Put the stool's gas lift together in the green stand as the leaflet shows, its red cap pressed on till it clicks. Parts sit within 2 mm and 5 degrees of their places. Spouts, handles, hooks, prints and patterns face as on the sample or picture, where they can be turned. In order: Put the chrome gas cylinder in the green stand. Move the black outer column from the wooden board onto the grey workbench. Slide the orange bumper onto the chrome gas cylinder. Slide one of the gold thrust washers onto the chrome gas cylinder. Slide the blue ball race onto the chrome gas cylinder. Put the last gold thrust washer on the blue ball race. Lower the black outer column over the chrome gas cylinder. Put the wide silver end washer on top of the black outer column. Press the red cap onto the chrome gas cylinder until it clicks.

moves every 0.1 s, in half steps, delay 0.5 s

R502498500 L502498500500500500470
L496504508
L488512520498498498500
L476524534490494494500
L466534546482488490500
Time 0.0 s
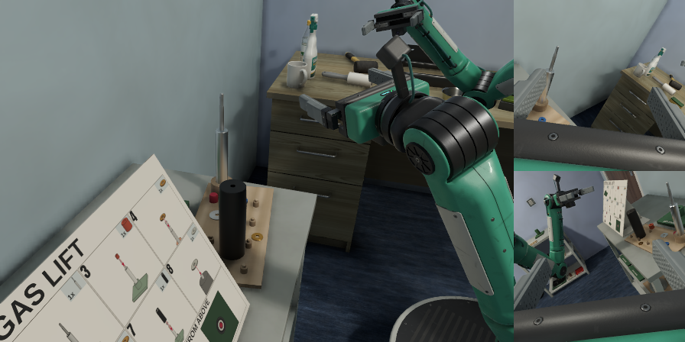C530 R585550522452507413418531548110e685604567 L534550403462507592589476538110e606623344

L462540552476484486500
L460544554474484484500
L462544552474482484500
L462542550474482484500
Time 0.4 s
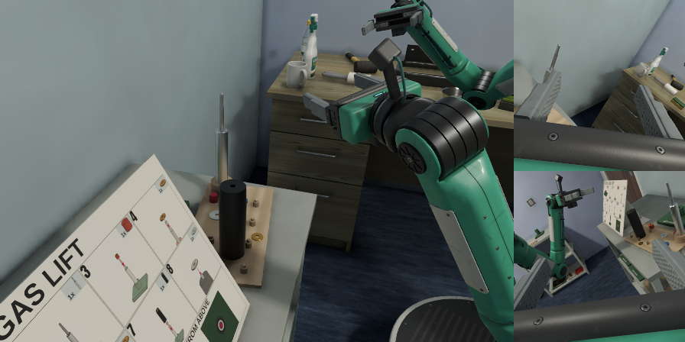C530 R585550522452507413418531548110e685603567 L532552406461509592589476540080e606623344

L462542550472482482500
L462542552472482482500
L464542552474482484500
L464542550474482484500e410438507
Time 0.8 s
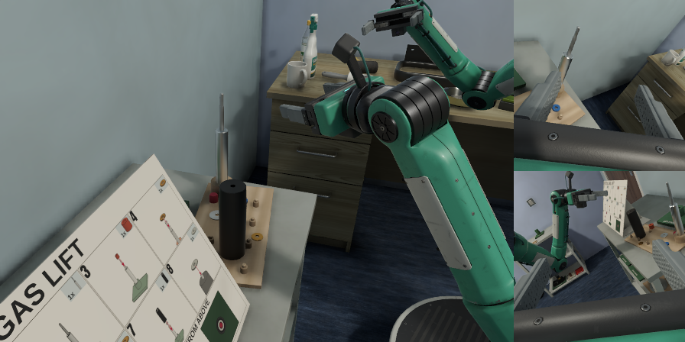C530 R585550522452507413418531548110e685603567 L523561417454528584581475553080e600617338

L464540548472482482500e406438515
R504498500 L464540548472482482500
L464538546474482484500
L462538544474482484500
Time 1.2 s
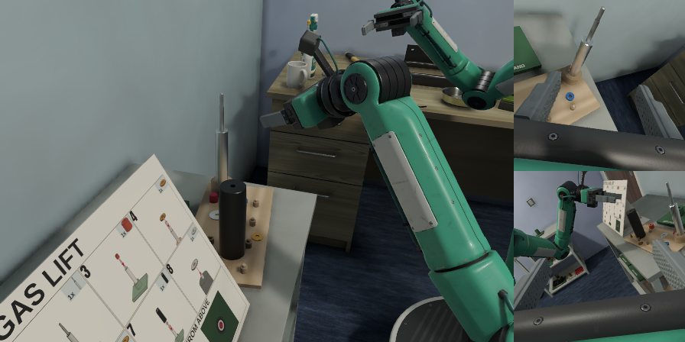C530 R585550522452507413418531548110e685603567 L515571428449550570570477567080e585606333

L462536544474482482500
L462536546474482482500
L462532546476484484500
L460528546478488488500
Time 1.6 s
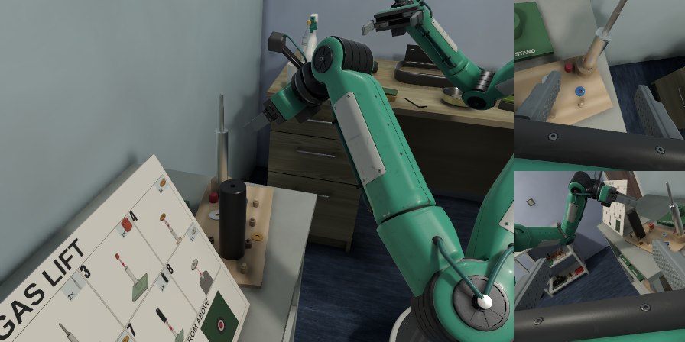C530 R585550522452507413418531548110e685603567 L507580439448569551558484580080e566593336

L466520536486492492500e466486562
L474512526e478482530
L484504512498498500500
hold
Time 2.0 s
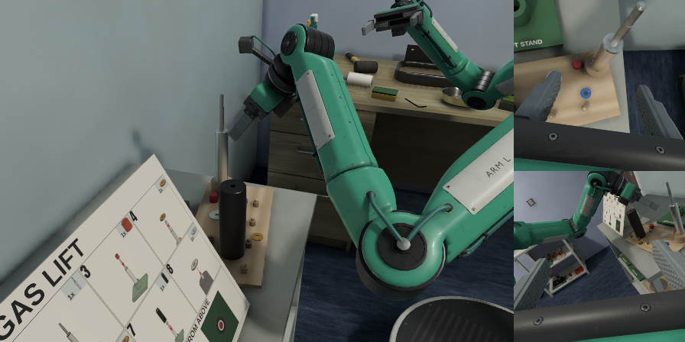C530 R585550522452507413418531548110e685603567 L498589449453583530545494589080e551589353

hold
hold
hold
hold
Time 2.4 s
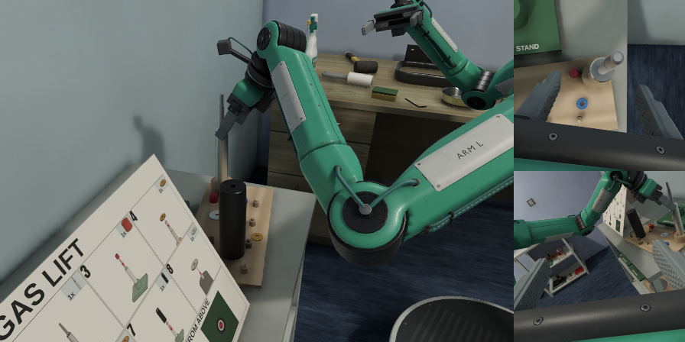C530 R585550522452507413418531548110e685603567 L491593456456588520541500591080e543587366

hold
L504496498
hold
L504496500
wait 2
L494508502
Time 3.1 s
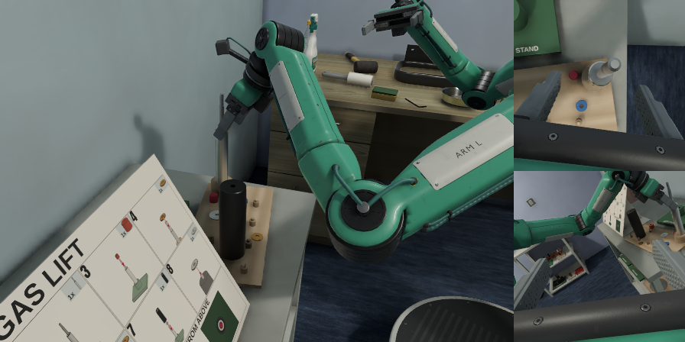C530 R585550522452507413418531548110e685603567 L490593456456587519540500591080e543587367

L486518506500500500464
L482530508
L484534508
L490526506
L496516502
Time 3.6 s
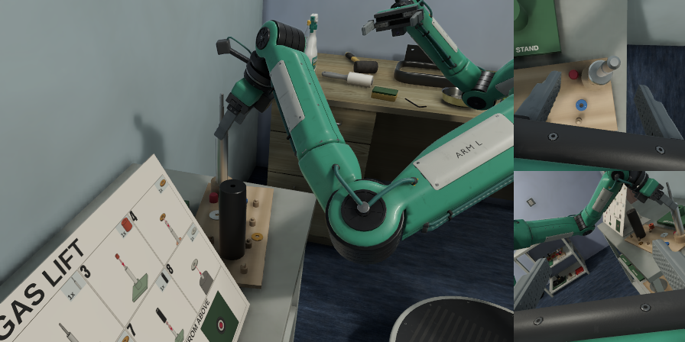C530 R585550522452507413418531548110e685603567 L490593456455587519540500591080e543586367

L500506500
hold
L502498500
L502498500500500500473
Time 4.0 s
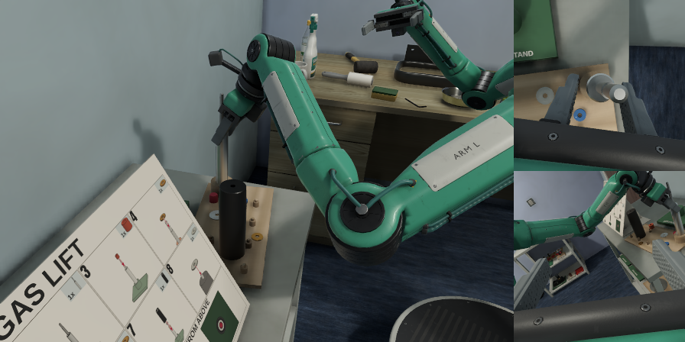C530 R585550522452507413418531548110e685603567 L486599458456588519540500591044e544588368

hold
hold
hold
L504488500
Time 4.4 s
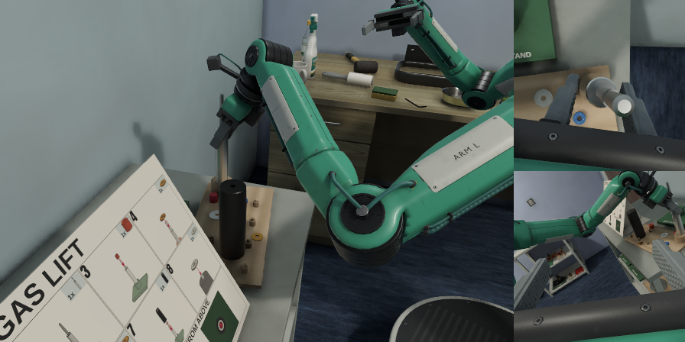C530 R585550522452507413418531548110e685603567 L486601458456588519540500591044e544589368

L504470500
L502444498
L500420498
L492418484502498502500
L476432464502494502500
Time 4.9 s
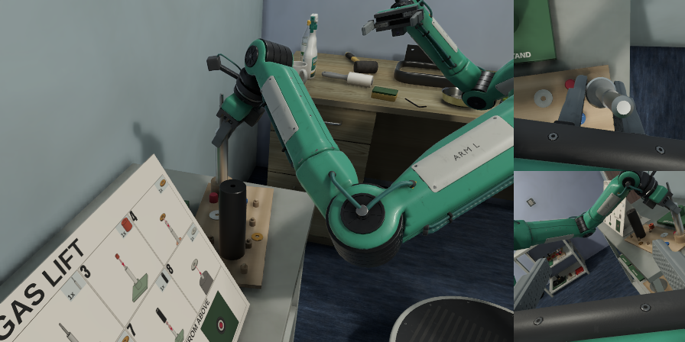C530 R585550522452507413418531548110e685603567 L486601458456588519540500591027e544589368

L458456440500490500500
L443476422500488500500
L437496414500486502500e508488462
L435506410500486502500
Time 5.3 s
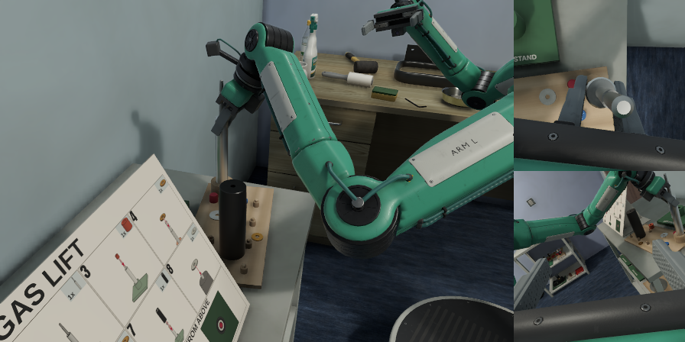C530 R585550522452507413418531548110e685603567 L485592458456588519540500591027e541585370

L441510418500486500500
L449510428500488500500
L460508444500492502500
L472504462498496502500
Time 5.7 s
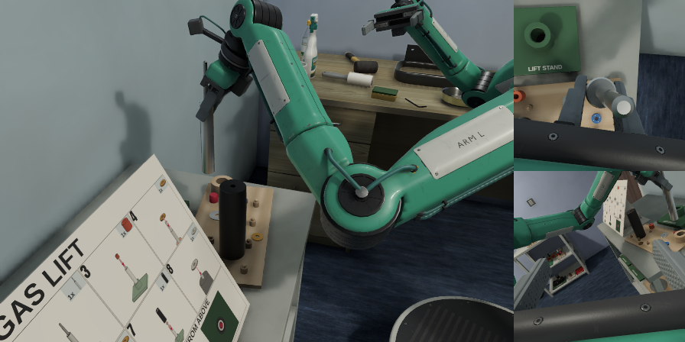C530 R585550522452507413418531548110e685603567 L477582447455588517535500594027e540579365

L486500480
hold
hold
hold
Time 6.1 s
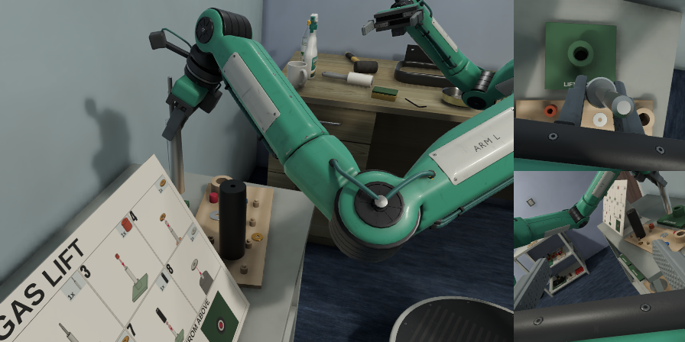C530 R585550522452507413418531548110e685604567 L463585430454588513525499597027e542577357

L504494500
hold
hold
L504492502
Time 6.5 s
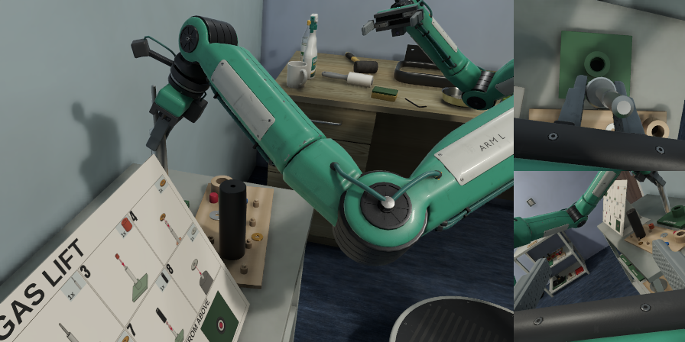C530 R585550522452507413418531548110e685604567 L459587424453587511524500597027e543576355

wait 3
L492496502
L478496506
L464496510
L458496512
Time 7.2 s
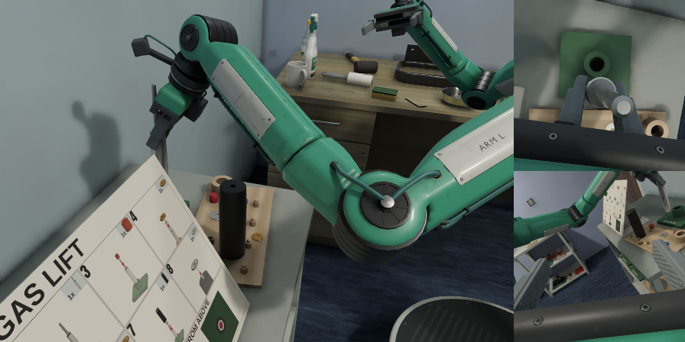C530 R585550522452507413418531548110e685604567 L459586425453587511524500597027e542576355

L464498510
L476502506
L490504502
L500508500
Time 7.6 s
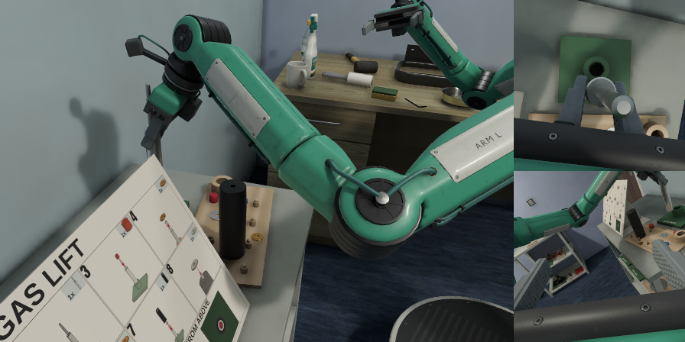C530 R585550522452507413418531548110e685604567 L455586425453588511524500597027e542576357

L504508500
L504510500
L504516500
L504524500
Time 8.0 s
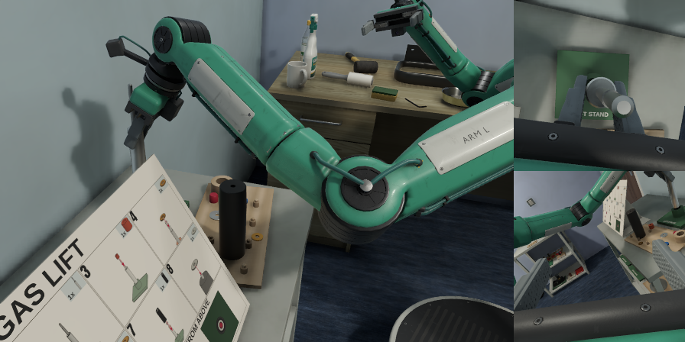C530 R585550522452507413418531548110e685604567 L447588427453588511524500597027e539575364

L504528500
L504530500e506520506
L504524500
L504516500
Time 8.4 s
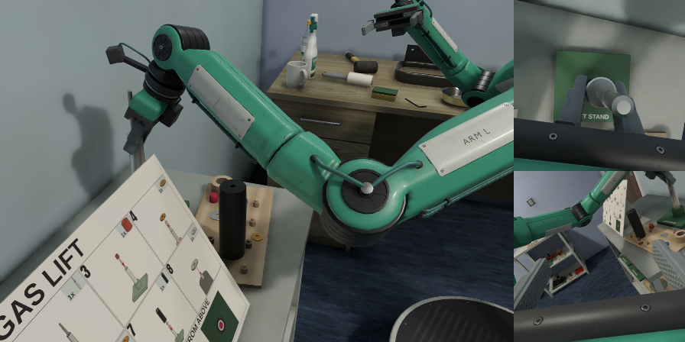C530 R585550522452507413418531548110e685604567 L447591427453587511524500597027e539576364

hold
hold
hold
L502496500500500500500
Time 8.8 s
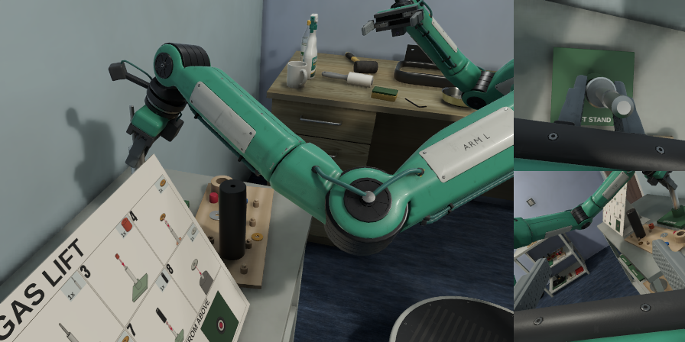C530 R585551522452507413418531548110e685604567 L447598427453587511524500597027e541579363

hold
hold
hold
L504494500
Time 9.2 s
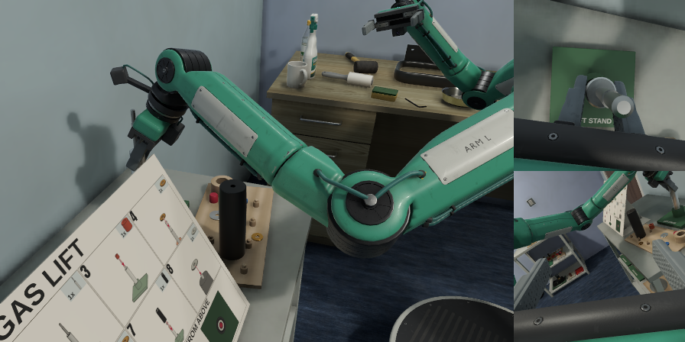C530 R585550522452507413418531548110e685604567 L447599427452587512524500597027e541580363

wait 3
L504494500500500500513
L502496500
hold
hold
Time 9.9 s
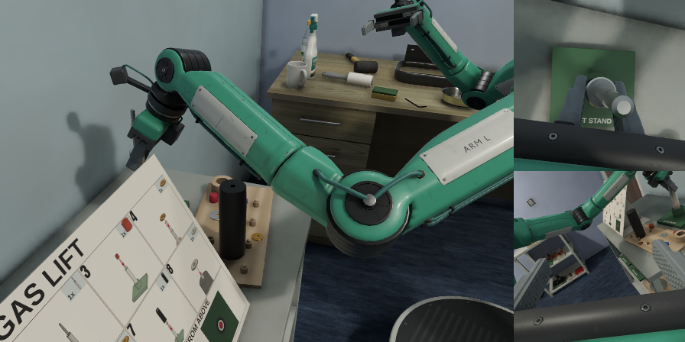C530 R585550522452507413418531548110e685604567 L447599427452587511524500597027e541580363

hold
L516500498
L534500494500500498530
L558492484500496498500
L580484471500494500500
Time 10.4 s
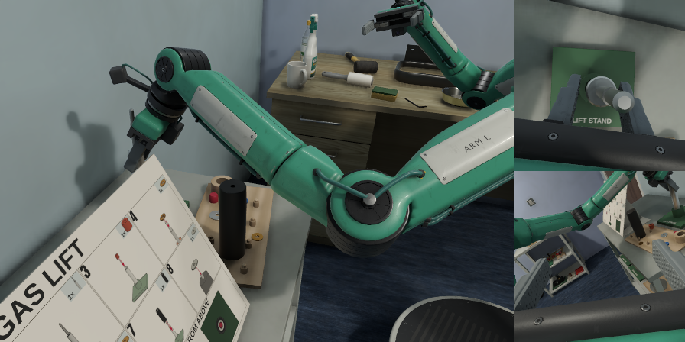C530 R585550522452507413418531548110e685604567 L447599427452587512524500597040e541580363

L594476459500492500500
L598472453500488498500
L598472451500486496500e535472426
L598476449500486496500e539466426
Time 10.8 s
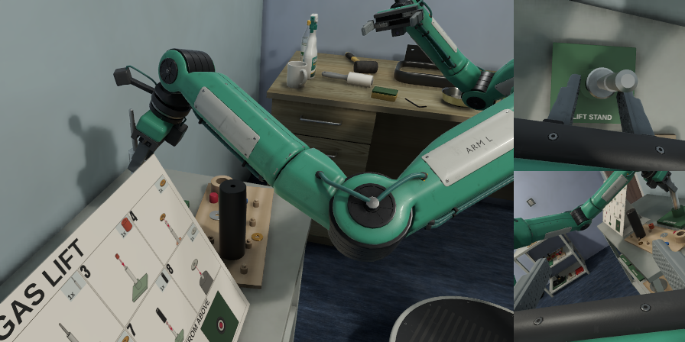C530 R585551522452507413418532548110e685604567 L450599427453587511524500597049e542580361

L592482449500488498500e541456426
L580488455500490498500
L564496468500492498500
L548502478
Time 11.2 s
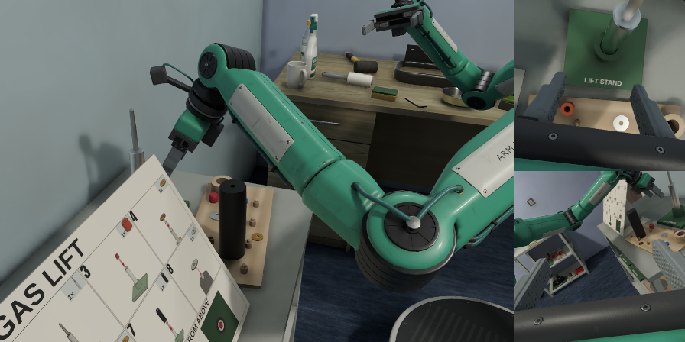C530 R585550522452507413418531548110e685604567 L468595419452587509517500598070e549577344

L528504488
hold
hold
hold
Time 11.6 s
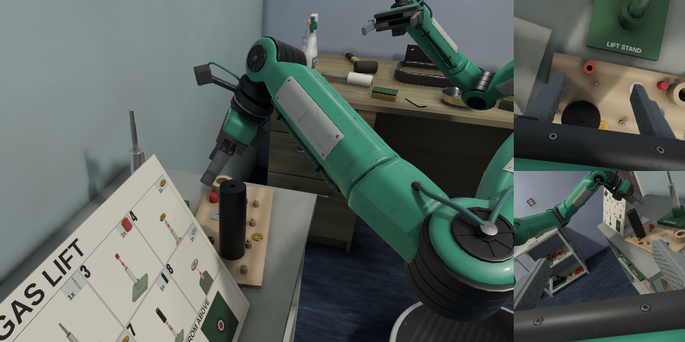C530 R585550522452507413418531548110e685604567 L487592408453588505509499600070e558568328

L504498498
L506508498
L508522498
L506542498
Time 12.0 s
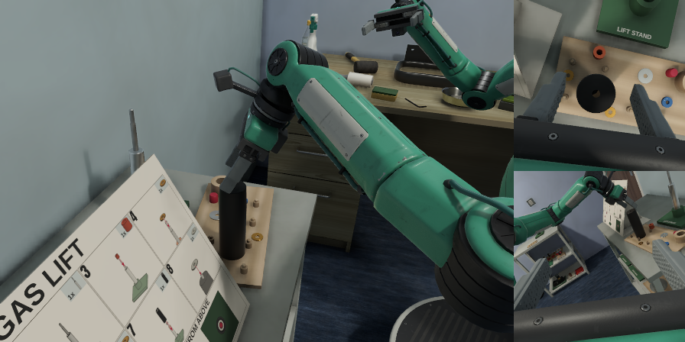C530 R585550522452507413418531548110e685604567 L493593406453588504507499600070e562564323

L504554498498500500500
L504556498
L504546498
L504528498
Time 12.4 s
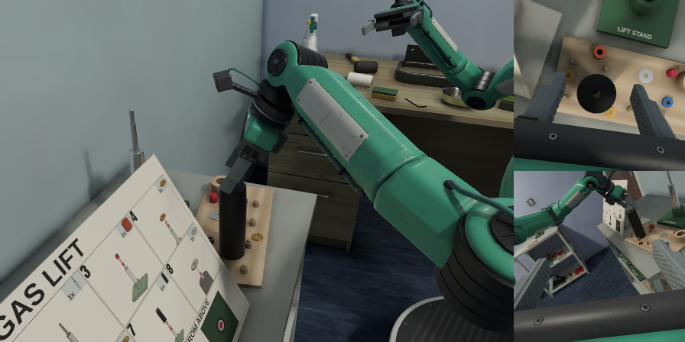C530 R585550522452507413418531548110e685604567 L493593405453588504507499600070e562565323

L504514500
hold
hold
L502496500500500500460
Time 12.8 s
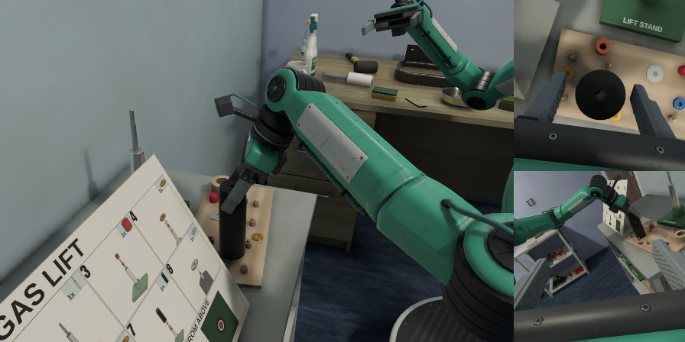C530 R585550522452507413418531548110e685604567 L494604405454589503507500600070e564569323

L502496500500500500460
L502496498500500500460
L504496498500500500490
L502494500500500502490
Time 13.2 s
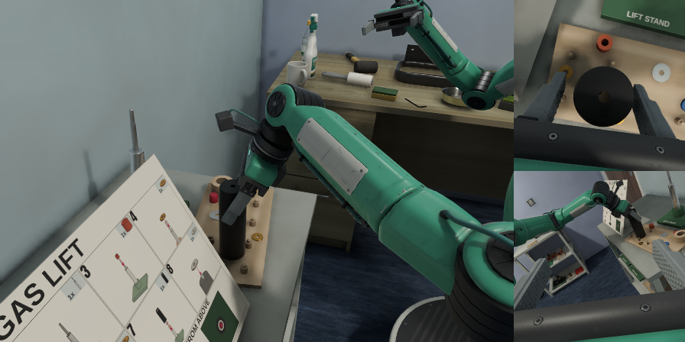C530 R585550522452507413418531548110e685604567 L494609405454589503507500600070e565571323

L498484512500500502490
L490472524e476512526
L482460544500504500500e464534550
L474450562502506500500e453544572
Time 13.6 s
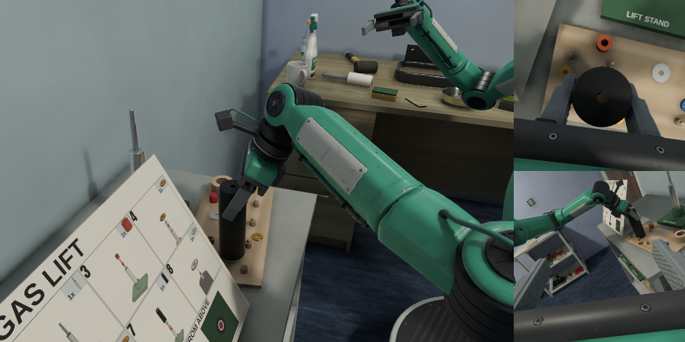C530 R585550522452507413418531548110e685604567 L494609405454589503507500600049e565571323

L467450578502510500500
L463458586500512502500
L461468592500514502500
L459476594502514502500
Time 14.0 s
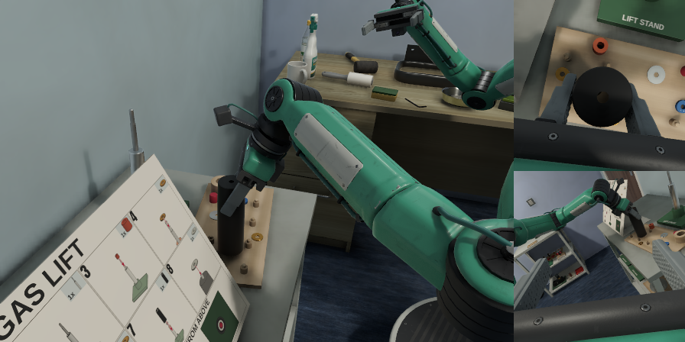C530 R585550522452507413418531548110e685604567 L492606407454588503507500600049e563572325

L459490594502514500500
L459502594502514500500
L459516590502514502500
L463530586500514502500
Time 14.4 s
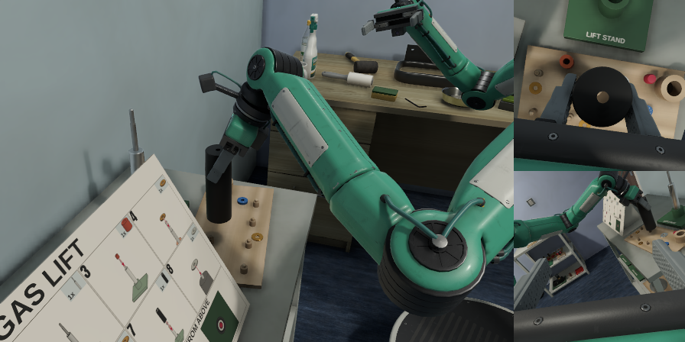C530 R585550522452507413418531548110e685604567 L485598423454589506513500599049e552580342

L469536572500510502500
L474538558502508502500
L484530538
L490522524
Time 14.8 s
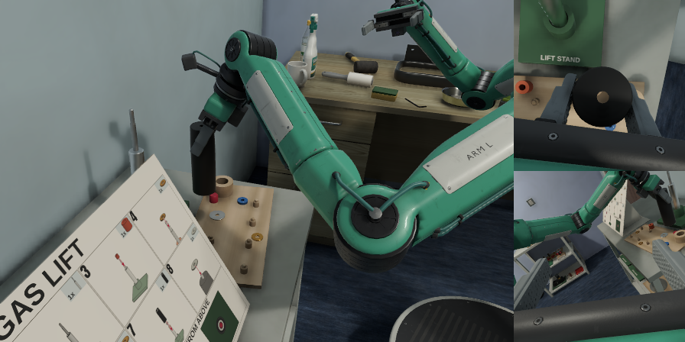C530 R585550522452507413418531548110e685604567 L476596443456589511523500597049e543584363

L496516510500500500500
L502518504
L504514498
L504512498e506512506
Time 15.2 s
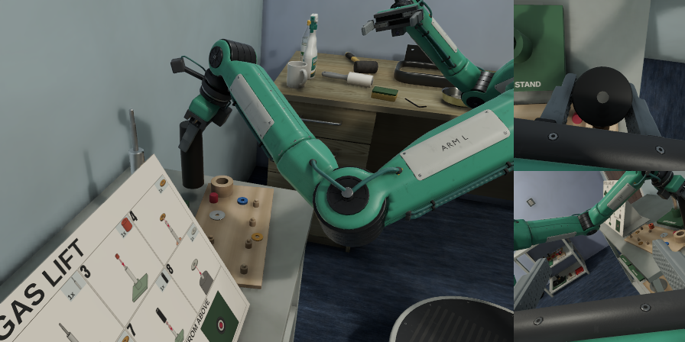C530 R585551522452507413418532548110e685604567 L468604459456589514531500595049e540587377

hold
hold
hold
hold
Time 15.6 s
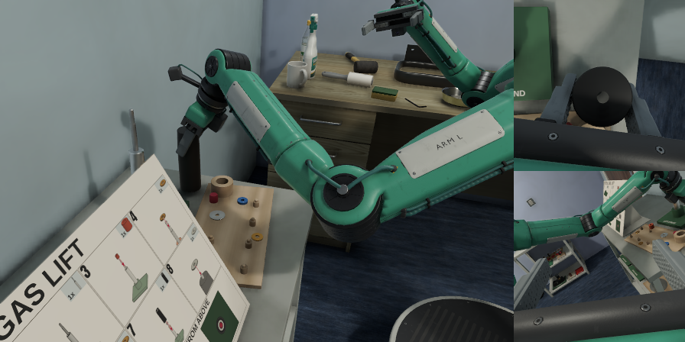C530 R585550522452507413418531548110e685604567 L466609463456589515532500595049e540588381

L502496500
hold
hold
hold
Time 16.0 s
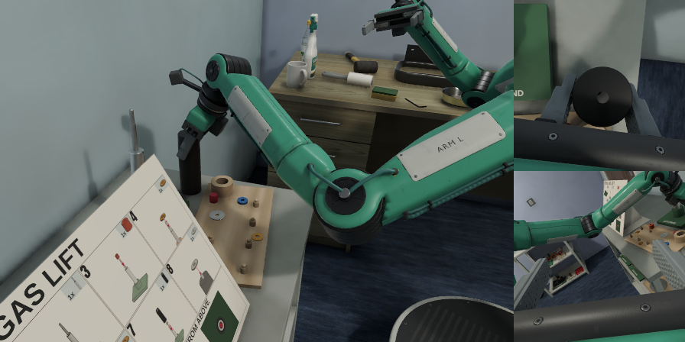C530 R585550522452507413418531548110e685604567 L466610463456588515532500595049e541590381

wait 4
L502496500500500500521
hold
hold
hold
L506498498
L520500494
L536498486
